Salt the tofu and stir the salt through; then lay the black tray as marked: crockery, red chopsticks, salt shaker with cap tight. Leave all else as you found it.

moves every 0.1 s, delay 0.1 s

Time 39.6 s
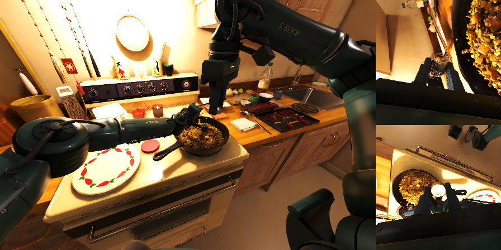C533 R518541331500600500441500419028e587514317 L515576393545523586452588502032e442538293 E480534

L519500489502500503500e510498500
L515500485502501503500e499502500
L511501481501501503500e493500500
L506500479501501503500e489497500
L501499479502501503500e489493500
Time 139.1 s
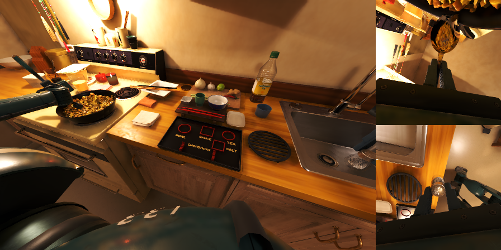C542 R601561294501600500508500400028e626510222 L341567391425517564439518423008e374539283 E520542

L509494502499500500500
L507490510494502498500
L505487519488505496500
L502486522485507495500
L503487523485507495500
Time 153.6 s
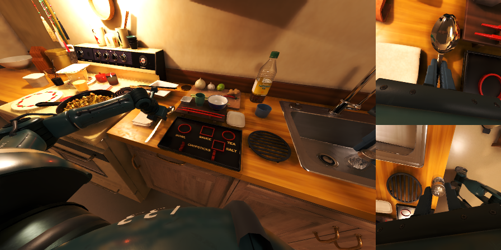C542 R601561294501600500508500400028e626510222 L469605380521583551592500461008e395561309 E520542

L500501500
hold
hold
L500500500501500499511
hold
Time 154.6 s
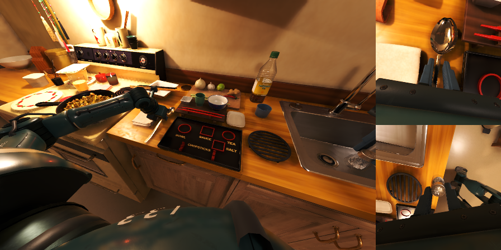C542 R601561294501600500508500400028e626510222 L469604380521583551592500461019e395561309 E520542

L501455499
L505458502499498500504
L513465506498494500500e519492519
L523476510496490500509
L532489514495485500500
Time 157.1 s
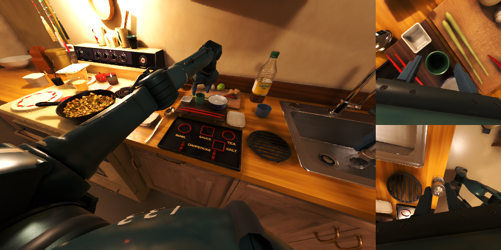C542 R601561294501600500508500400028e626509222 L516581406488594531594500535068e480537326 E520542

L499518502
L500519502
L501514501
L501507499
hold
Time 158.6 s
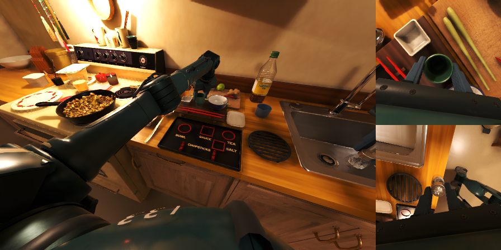C542 R601561294501600500508500400028e626510222 L515589406488594532594500535052e482540325 E520542

hold
hold
L500483500
L501466498
L505459492
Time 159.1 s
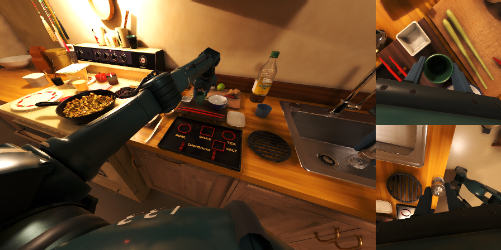C542 R601561294501600500508500400028e626509222 L515584406489594532594500535052e482538325 E520542

L508464485
L512477476
L515491468500500501500
L518499462
L521500457
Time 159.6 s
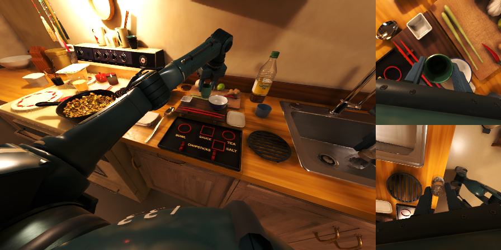C542 R601561294501600500508500400028e626510222 L522571394488594533594500534052e475539328 E520542

L522500455e496513500
L523501455e503508499
L523501456e505506497
L524501455500500500500e505498498
L524501455e506490498
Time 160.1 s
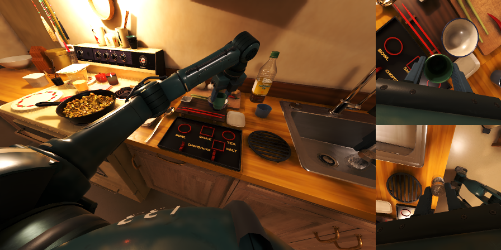C542 R601561294501600500508500400028e626510222 L534571370488594532594500534052e474545329 E520542

L523503456e508485498
L520510463e507487498
L514521474e503494499
L508527486e499496501
L502530495e498505501
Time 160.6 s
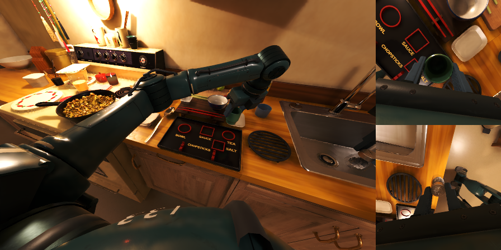C542 R601561294501600500508500400028e626509222 L543576352488594533594500534052e476540328 E520542

L500530500e498511501
L500532500
L500523500
L500510500
L500501500
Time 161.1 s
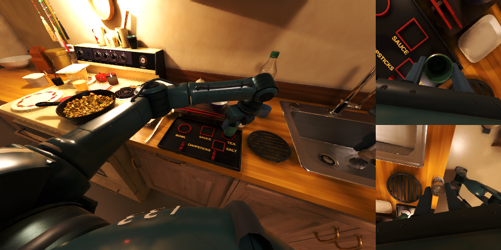C542 R601561294501600500508500400028e626510222 L544592351488594532594500534052e475545328 E520542

hold
hold
L501501499
L502503499
L502505499
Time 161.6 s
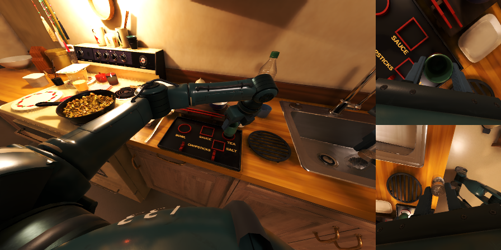C542 R601561294501600500508500400028e626510222 L544592351488594532594500534052e476545328 E520542

L502505499
L501505500
L500505500
L500506500
L500506500
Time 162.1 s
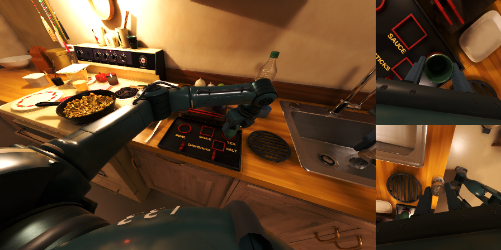C542 R601561294501600500508500400028e626510222 L545595351488594532594500534052e476547327 E520542

L500505500
hold
L500500500
hold
hold
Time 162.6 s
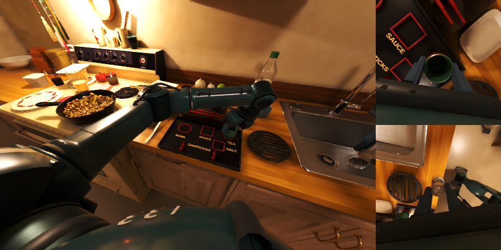C542 R601561294501600500508500400028e626510222 L545596351488594532594500534052e476548327 E520542

hold
hold
hold
L500500500501500500513
hold
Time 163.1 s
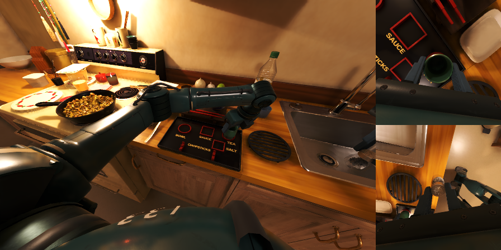C542 R601561294501600500508500400028e626510222 L545596351488594532594500534053e476548327 E520542

hold
hold
L500491500
L500474500
L496463503500501500500
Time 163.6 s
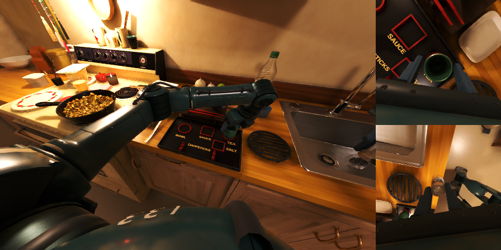C542 R601561294501600500508500400028e626510222 L545594351488594533594500534065e476547327 E520542

L489462512499504500500
L480472523499508500500
L472486533500511500500
L468496539500513500503e464496510
L466498540500514500500e465497508
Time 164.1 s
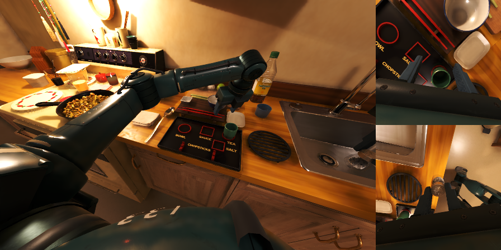C542 R601561294501600500508500400028e626510222 L535579362493594534598500522065e468540331 E520542

L466498540500514500500e466499506
L467499539500514500500e468500504
L467499540501514500500e471500503
L466499540501514500500e474500502
L466499540500514500500e478500501
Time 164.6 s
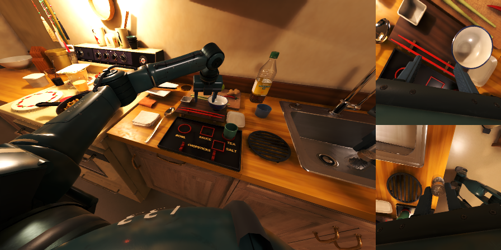C542 R601562294501600500508500400028e626510222 L519579382501594534600500498068e450539334 E520542

L467499539500514500500e483500500
L467499538500514500503e488500500
Re500501500 L466499539500514500500e493498500
L472499532500511500500
L487499516501506500500
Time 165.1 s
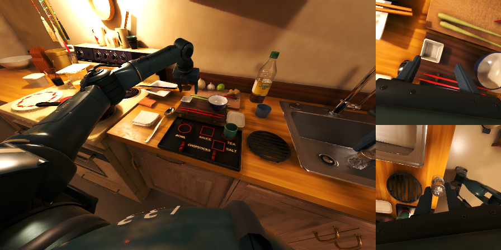C542 R601561294501600500508500400028e626509222 L498578405510594532595500470071e442539333 E520542

hold
hold
L500500500
hold
hold
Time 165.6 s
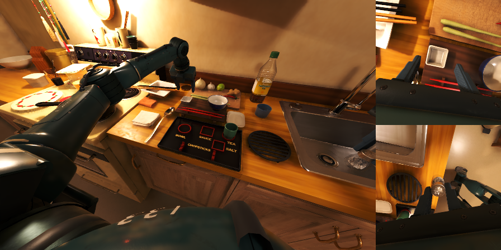C542 R601561294501600500508500400028e626510222 L497578407511594533594500467071e442539333 E520542

hold
hold
L501514503
L502528506499501500500
L502532506
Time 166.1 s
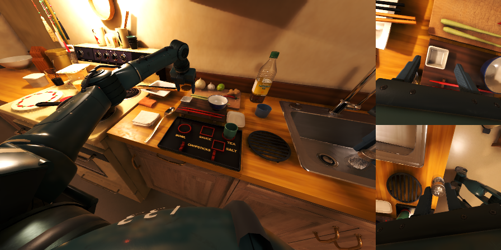C541 R601561294501600500508500400028e626510222 L497582408511594533594500467071e442539334 E520542

L501526505500501500500
L501522502
L500518500
L500511500
hold
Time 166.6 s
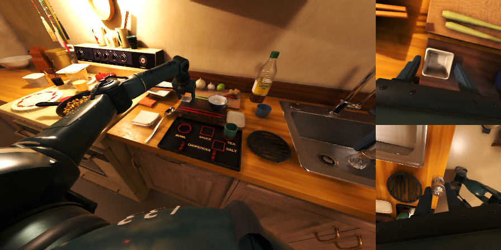C542 R601561294501600500508500400028e626510222 L498594410512594532594500465071e445546333 E520542

hold
L500500500500500500478
L500500500
hold
hold
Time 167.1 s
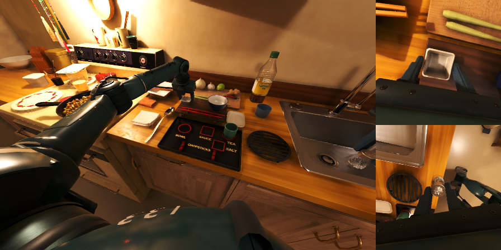C542 R601561294501600500508500400028e626510222 L498595410512594532594500466057e445546333 E520542

hold
hold
L500500500500500500493
L500500500500500500504
hold
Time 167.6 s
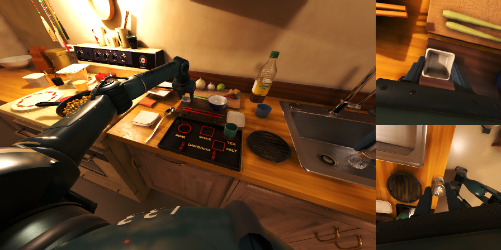C542 R601561294501600500508500400028e626510222 L498595410512594532594500466055e445546333 E520542

hold
hold
hold
L503485493
L508473484
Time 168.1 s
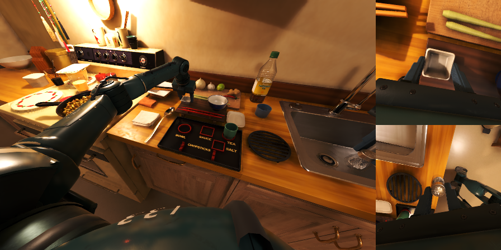C542 R601561294501600500508500400028e626510222 L498595409512594532594500466055e445546333 E520542

L514478470e485489500
L519492459e482497498
L521499454e487501499
L523500453
L523500453
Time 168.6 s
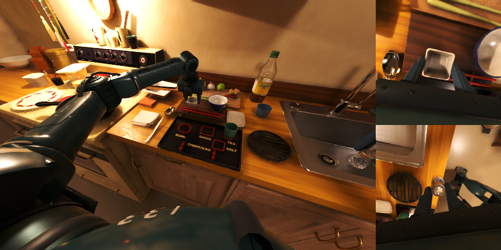C542 R601561294501600500508500400028e626509222 L507587390512594532594500466055e437543333 E520542

L523500452500500500500
L523500452
L522502454
L521507458
L517514465
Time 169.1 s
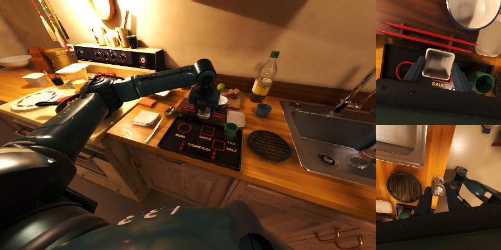C542 R601561294501600500508500400028e626509222 L519587365512594532594500466055e439545333 E520542

L510523480
L504527493
L501518499
L500506500
hold
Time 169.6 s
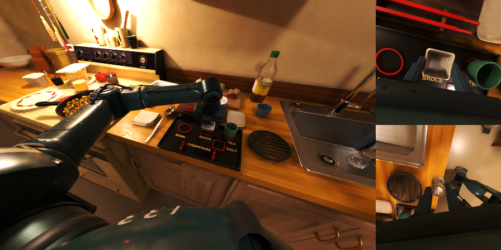C542 R601561294501600500508500400028e626509222 L523597357512594532594500466055e442550333 E520542

hold
L500500500
L499502500e499498500
L498504499e499498500
L498505499
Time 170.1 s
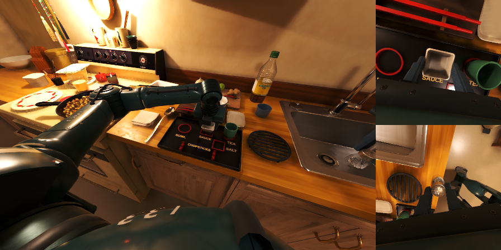C542 R601561294501600500508500400028e626510222 L523598357512594532594500465055e441551333 E520542

L499506499
L500506499
L500505500
L500505500
L500506500
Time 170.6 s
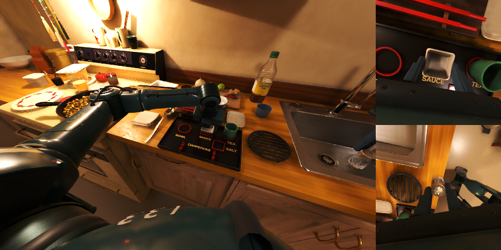C542 R601561294501600500508500400028e626510222 L522601357512594532594500465055e441552332 E520542

L500505500
L500500500
hold
hold
hold
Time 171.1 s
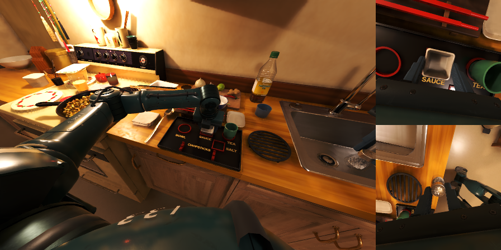C542 R601561294501600500508500400028e626510222 L522602356512594532594500465055e441552332 E520542

hold
hold
L500500500500500500512
hold
hold
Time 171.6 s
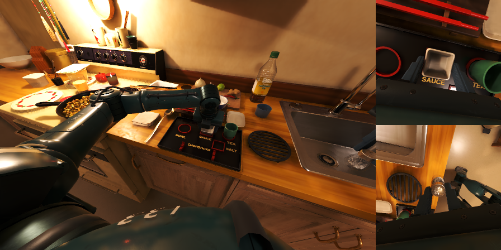C542 R601561294501600500508500400028e626510222 L522602356512594532594500465064e441552332 E520542

hold
hold
L500488500
L500472500
L500462500
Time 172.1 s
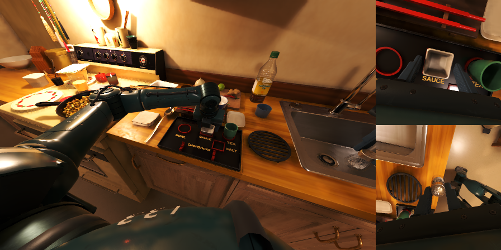C542 R601561294501600500508500400028e626510222 L522598357512594532594500465067e441551332 E520542

L501461501500500501508
L504466509
L509471521500499500517
L513481532
L516491539500500500515e524489501
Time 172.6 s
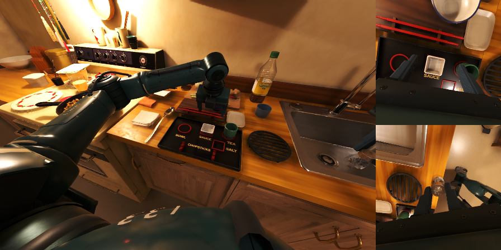C542 R601561294501600500508500400028e626510222 L525580363511594532594500466087e445543334 E520542

L518497543
L518498544501500500514
L517499542
L517499540
L513499530
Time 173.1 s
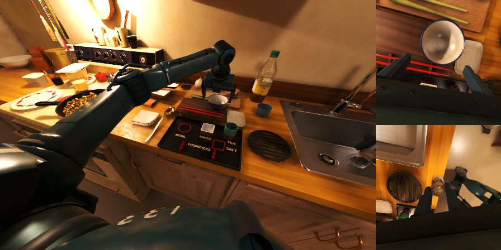C542 R601561294501600500508500400028e626509222 L534578386511594532594501466110e461538332 E520542

L506500514
hold
L499500501500499500500
L500501501
L501500501500500500500
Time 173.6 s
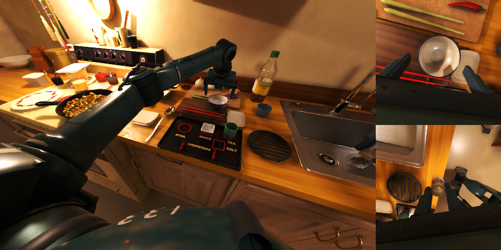C542 R601561294501600500508500400028e626509222 L536578392511594532594501467110e470537330 E520542

hold
hold
L503510505
L505519510500501499500
L504523508
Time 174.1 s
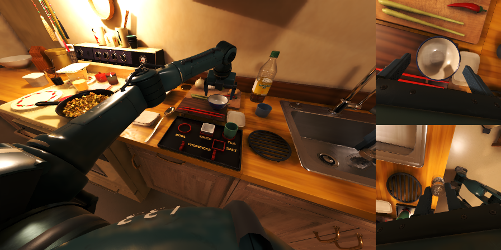C541 R601561294501600500508500400028e626509222 L537580393511594532594501467110e472537330 E520542

L501520503
L500511500
L500504500
hold
L500500500500500500486
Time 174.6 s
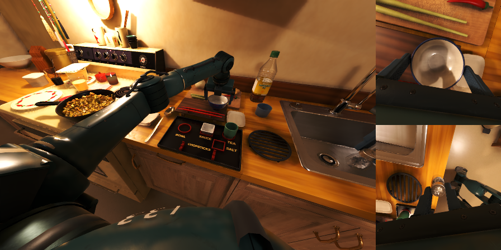C542 R601561294501600500508500400028e626509222 L538587395512594532594500466110e474541329 E520542

hold
hold
hold
hold
L500500500500500500492
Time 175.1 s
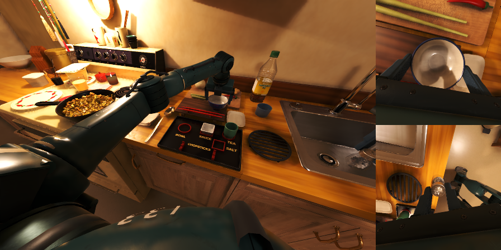C542 R601561294501600500508500400028e626509222 L538587395512594532594500466103e474541329 E520542

hold
hold
L495485496
L488473491e477488507
L478477484e461492511
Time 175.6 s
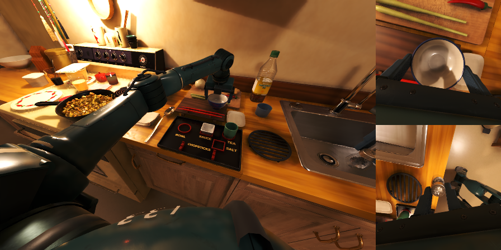C542 R601561294501600500508500400028e626509222 L537585394512594532594500466103e472540329 E520542

L468491476500500500500e447500511
L463500472
L461500470
L460500469
L460500469
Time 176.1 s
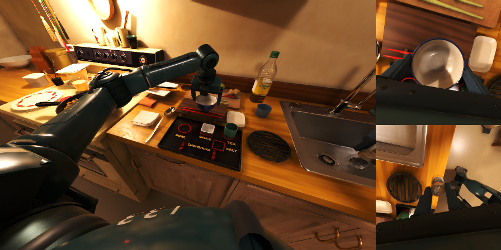C542 R601561294501600500508500400028e626510222 L521580381512594533594500466103e446541334 E520542

L461500469500500500500
L461501469e455501490
L465506473
L471513478
L483522486
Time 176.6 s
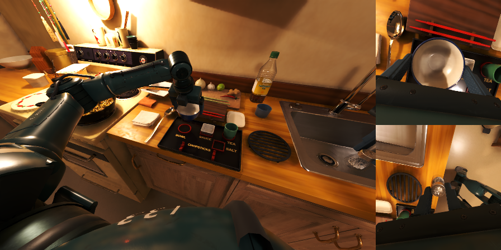C541 R601561294501600500508500400028e626510222 L499582364513594533594499466103e422543329 E520542

L493527495
L499520499
L500508500
hold
hold
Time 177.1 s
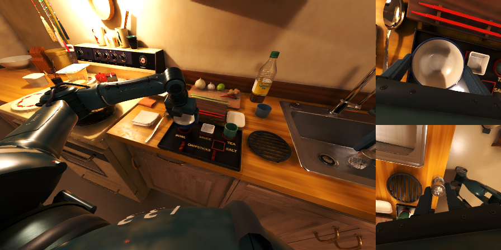C542 R601561294501600500508500400028e626510222 L496591361512594532594499466103e416548327 E520542

hold
L500501500500499501500
L500503499
L500505499
L500505500
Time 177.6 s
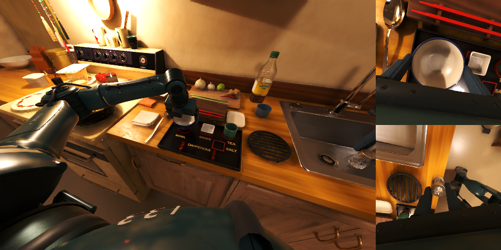C542 R601561294501600500508500400028e626510222 L496592361511594532594500466103e417548327 E520542

L500505500
L500506500
L500506499
L500505500
L500499500
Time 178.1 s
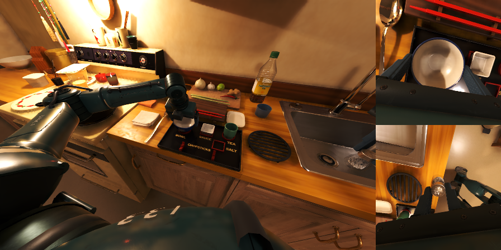C542 R601561294501600500508500400028e626510222 L496595361511594532594500467103e416549327 E520542

hold
hold
hold
hold
hold
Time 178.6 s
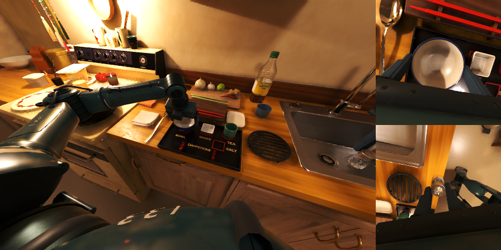C542 R601561294501600500508500400028e626510222 L496595361511594532594500466103e416549327 E520542

L500500500500500500510
hold
hold
hold
hold
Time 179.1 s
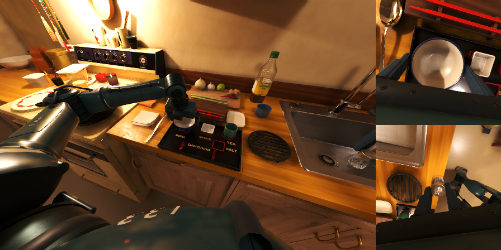C542 R601561294501600500508500400028e626510222 L496595361511594532594500466110e416549327 E520542

L501490501
L502474503501501500491
L503473504502505502500
L503485504503511505486
L503495504503515507500
